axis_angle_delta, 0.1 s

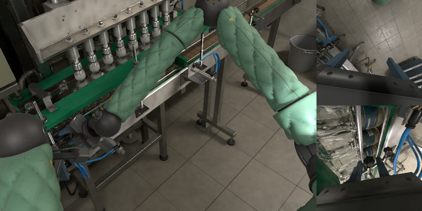R 875 -407 994, 80 -23 -55, -52 16 -84, 38. L 766 -58 1189, 0 0 -100, 0 100 0, 110. Camera 515 264 1770, 4 -72 -69, -100 0 -5

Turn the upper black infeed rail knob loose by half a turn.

right position: 0.4 -0.1 -0.4; rotation: -0.23 -0.81 -0.54 11.6; gripper: 4.6
left position: -0.1 0.0 0.0; rotation: 0.30 0.95 0.06 0.1
